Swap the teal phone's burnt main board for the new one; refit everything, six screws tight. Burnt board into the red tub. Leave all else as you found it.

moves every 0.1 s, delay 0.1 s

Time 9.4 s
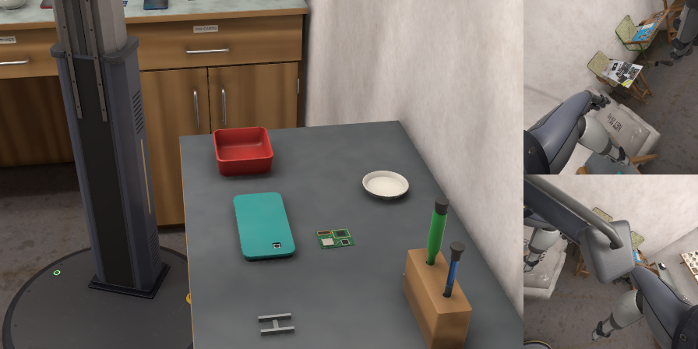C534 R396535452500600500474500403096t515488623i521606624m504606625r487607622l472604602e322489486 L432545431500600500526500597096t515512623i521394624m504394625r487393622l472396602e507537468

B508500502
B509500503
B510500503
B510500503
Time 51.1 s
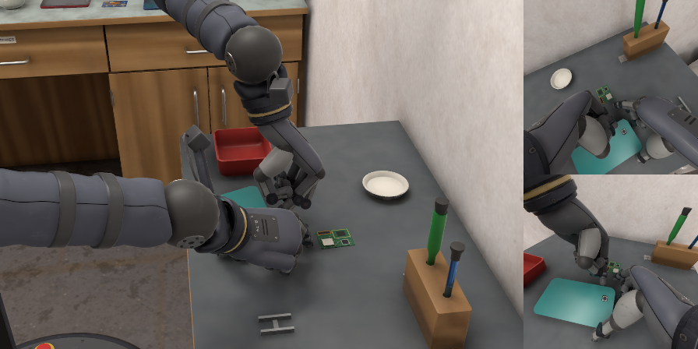C534 R504649430493584554599500513071t515488623i515604624m506544574r490540566l478540558e417579368 L509642436466587464409459489000t521456580i518455623m506456574r490460566l478461560e461582520

Rl501500501 L502506502
L501505502
L501505503
Rl500499501 L501505503
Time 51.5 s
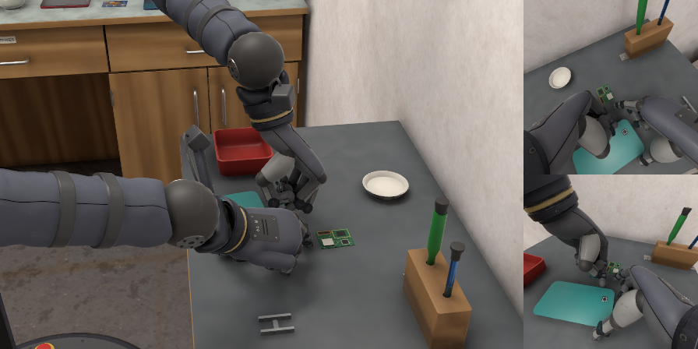C534 R504649430493584554599500513070t515489623i515604624m506544574r490540566l479540559e417579368 L509645437466587464409459489000t521456580i518455623m506456574r490460566l478461560e461582520

L501506502
L502505502
L502505502
L502505502
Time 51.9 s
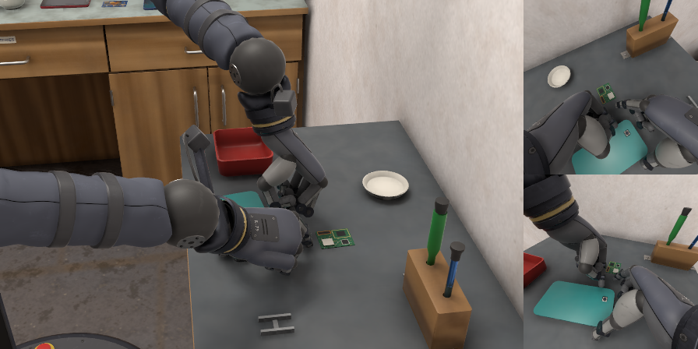C534 R504649430493584554599500513070t515489623i515604624m506544574r490540566l479539560e417579368 L510647438466587464409459489000t521456580i518455623m506456574r490460566l478461560e461582520

L501504501
L501502501
hold
hold
Li499498501
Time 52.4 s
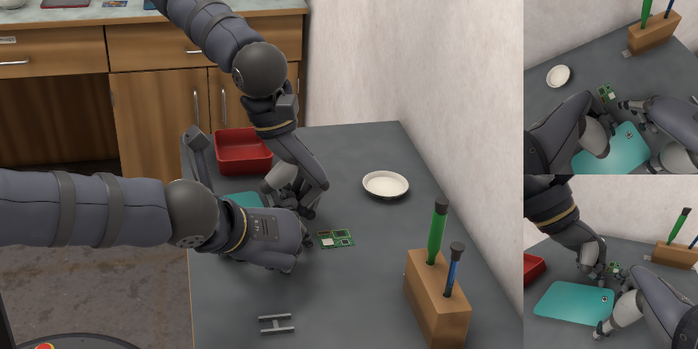C534 R504649430493584554599500513070t515489623i515604624m506544574r490540566l478539560e417579368 L510648438466587464409459489000t521456580i518455623m506456574r490460566l478461560e461582520

R499494500 L500495500e504498503
R498484499 L501486501i500498501
R499477494500498500500 L499481503501499498500i500498501
R500474485500494500500 L493480506501497494500
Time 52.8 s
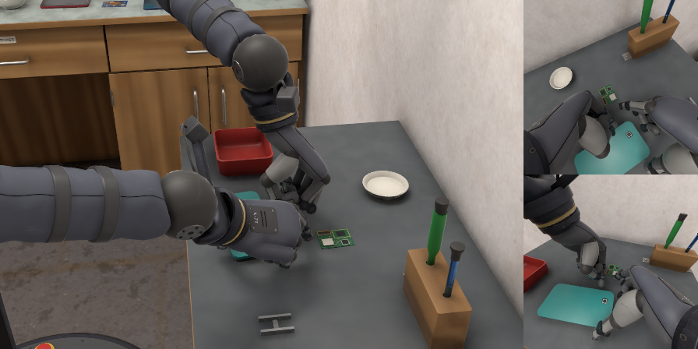C534 R504644429493584554599500514070t515489624i515604624m506544574r490540566l478539560e416577365 L511643439467587465409461488000t521456580i518453624m506456574r490460566l478461560e462581522

R502473478500491500500 L485483510501496490500
R502473475500490500500 L480487512502495487500
R502479480500492500500 L478490513502495485500
R501489490 L477490513502495485500
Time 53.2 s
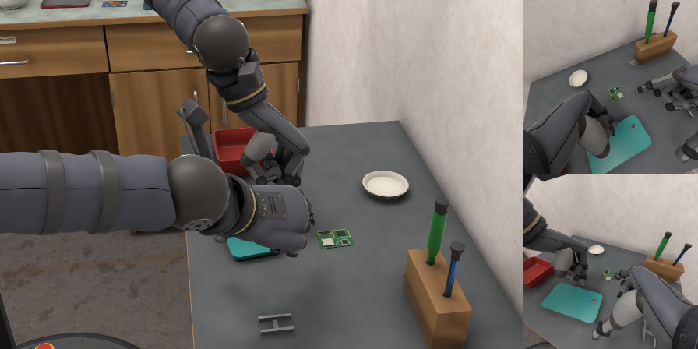C534 R504634420487584553597500525070t515489624i515604624m506544574r490540566l478539560e418570359 L505638443483592465405475482000t521456580i518453624m506456574r490460566l478461560e458585529

L477490514502495485500e482509517
L477490513502494485500e483508514
L483493510502495488500
L491497504
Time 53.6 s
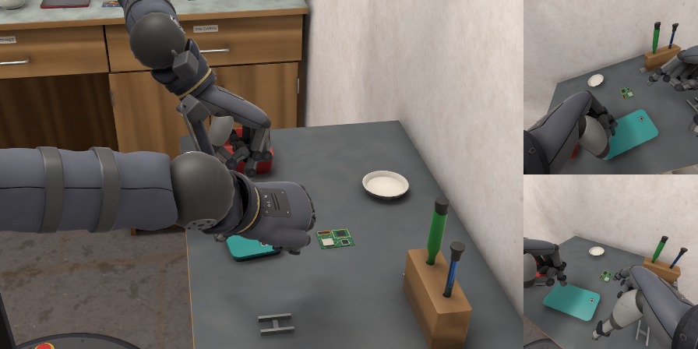C534 R504632419486584552596500527070t515489624i515604624m506544574r490540566l478539560e418568357 L496634449506594467404497474000t521456580i518453624m506456574r490460566l478461560e450589537

hold
hold
hold
hold
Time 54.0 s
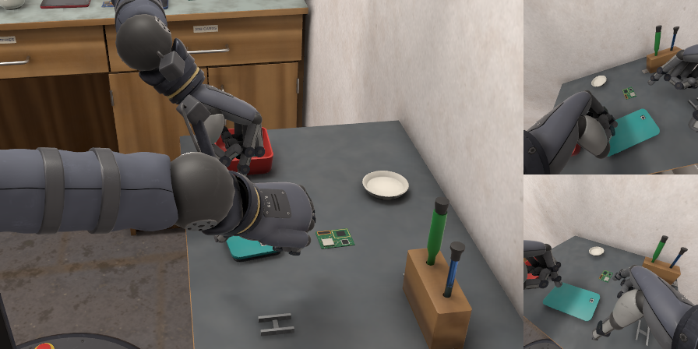C534 R504632418486584552596500527070t515489624i515604624m506544574r490540566l478539560e418568357 L495633449509594467404500473000t521456580i518453624m506456574r490460566l478461560e448590537

R500500501500499500500
Lt500500508i499491503
R500500500 Lt498508529i497472504
Lt495533543i497453502
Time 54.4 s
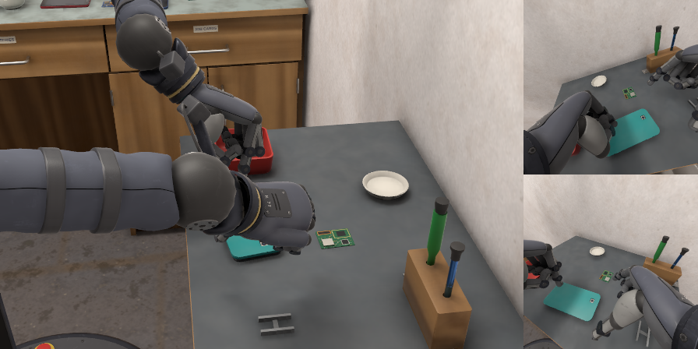C534 R504632419485584552596500527070t515489624i515604624m506544574r490540566l478539560e418568357 L495633449509594467404500473000t521456584i517449625m506456574r490460566l478461560e448590537

Lt495551535i499450498l501500500
Lt496547516i500464495
L500500501t498530500
hold
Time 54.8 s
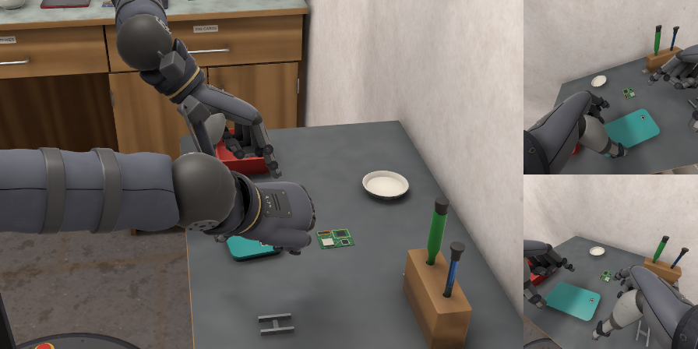C534 R504632419485584552596500527070t515489624i515604624m506544574r490540566l478539560e418568357 L495633449509594467404500473065t515507624i515398625m506456574r490460566l479461560e448590537

hold
Rt500506501i500494502 L501509496t500494501i500503501
Rt500506502i500491503 L502517492i499505501
Rt500515503i500483503m500500498r500500498l500501498 L501514493t500493501
